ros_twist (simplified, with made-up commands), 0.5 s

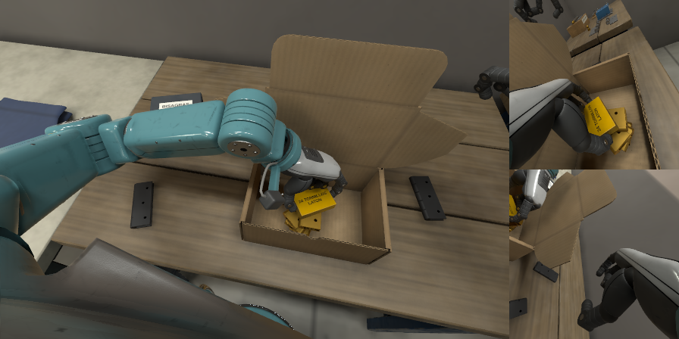R 539 -201 222, 42 4 -91, 41 89 22, 34, tips 15 13 109, 15 81 111, 7 44 74. L 379 9 62, -13 -11 -98, -66 75 0, 43, tips 16 -9 121, 15 -89 121, 6 -45 62. Base. Head 23 57. Camera 149 27 487, 50 21 -84, 39 -92 0

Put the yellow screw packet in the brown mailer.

right_twist: {linear: {x: 0.000, y: 0.000, z: 0.000}, angular: {x: 0.00, y: 0.00, z: 0.00}}
right_gripper: {position: 0.034}
right_thumb: {thumb_x: 0.000, thumb_y: 0.000, thumb_z: 0.000}
right_index: {index_x: 0.000, index_y: 0.000, index_z: 0.000}
right_middle: {middle_x: 0.000, middle_y: 0.000, middle_z: 0.000}
left_twist: {linear: {x: 0.000, y: 0.000, z: 0.000}, angular: {x: 0.00, y: 0.00, z: 0.00}}
left_gripper: {position: 0.049}
left_thumb: {thumb_x: 0.003, thumb_y: 0.017, thumb_z: 0.005}
left_index: {index_x: 0.000, index_y: -0.020, index_z: 0.009}
left_middle: {middle_x: 0.000, middle_y: 0.001, middle_z: 0.004}
cmd_vel: {linear: {x: 0.000, y: 0.000}, angular: {z: 0.000}}
head: {pan: 0.00, tilt: 0.00}
